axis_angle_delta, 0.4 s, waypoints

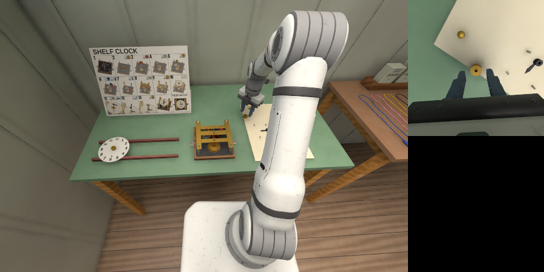R 597 -63 40, 0 0 -100, -71 -71 0, 38. Camera -2 150 625, 60 0 -80, 0 -100 0

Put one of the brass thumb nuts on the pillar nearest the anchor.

position: -0.1 0.0 -2.6; rotation: 0.20 -0.03 0.98 1.3
